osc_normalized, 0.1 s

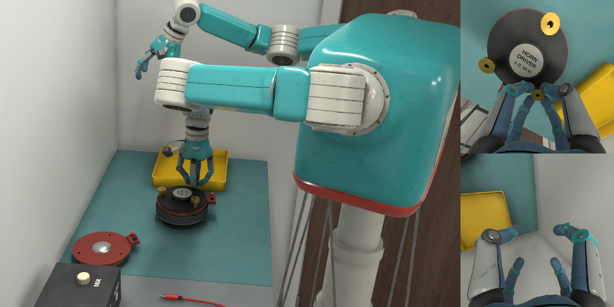R 646 -119 299, 41 11 -91, 83 -45 32, 70, tips 0 -42 124, 41 0 123, 0 42 123, -42 0 123. L 437 -5 91, -1 -1 -100, 95 32 -1, 17, tips 0 16 123, 15 0 124, 0 -15 123, -16 0 123. Base. Camera -169 1128 801, 37 -82 -44, -90 -44 7

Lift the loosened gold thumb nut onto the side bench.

[0.000, 0.000, 0.000, 0.000, 0.000, 0.000, -0.11, 0.000, 0.000, 0.000, 0.000, 0.000, 0.000, 0.000, 0.000, 0.000, 0.000, 0.000, 0.000, 0.000, 0.000, 0.000, 0.000, 0.000, 0.354, 0.98, 0.000, 0.000, 0.000, 0.000, 0.000, 0.000, 0.000, 0.000, 0.000, 0.000, 0.000, 0.000, 0.000, 0.000, 0.000]
